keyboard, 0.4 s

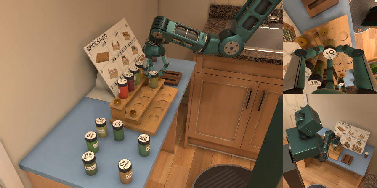R 40 543 945, 0 100 0, 29 0 -96, 42, tips 0 -29 153, 25 14 153, -26 15 153. Base. Camera 680, -2 57 82, 100 3 0

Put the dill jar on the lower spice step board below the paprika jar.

> d16 r19 s5 z7 thumb 0 -4 0 index 3 1 0 middle -1 1 0
